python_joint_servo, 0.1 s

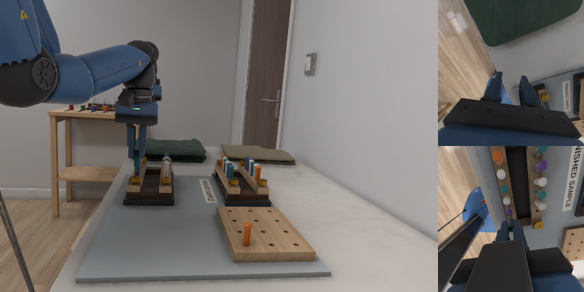R joints -48 16 91 0 -106 -25, 379 119 900, 0 0 -100, 96 -28 0, 14. L joints 29 16 98 0 -113 -166, 464 431 938, 0 0 -100, 68 -73 0, 38. Torso joints 745. Base. Camera 232 -641 1067, 43 89 -18, 90 -42 7
right.servo_j([-0.843, 0.272, 1.583, -0.001, -1.853, -0.444])
right.gripper.move(0.014)
left.servo_j([0.511, 0.275, 1.703, -0.003, -1.980, -2.899])
left.gripper.move(0.038)
torso.move(0.745)
base.move(0.000, 0.000, 0.000)

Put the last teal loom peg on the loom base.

right.servo_j([-0.843, 0.271, 1.574, -0.001, -1.843, -0.444])
right.gripper.move(0.000)
